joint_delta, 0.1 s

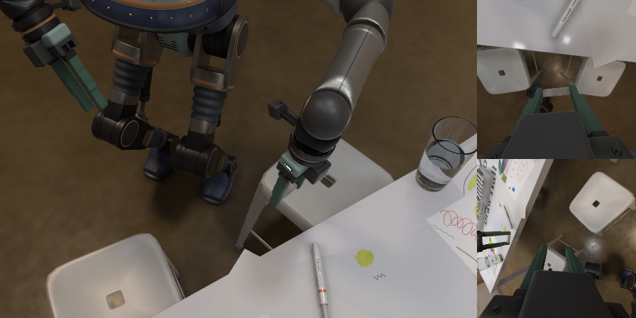R joints 92 10 -85 90 -91 62 -94, 444 133 192, 14 53 -84, -5 -84 -54, 34. L joints 39 74 -33 82 86 -94 69, 406 488 81, 0 -17 -99, 92 -39 7, 48. Torso joints 280. Camera 856 593 823, -53 -23 -82, -41 91 0

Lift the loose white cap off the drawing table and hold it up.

R450498491500438407516500 L543460472530519488573490
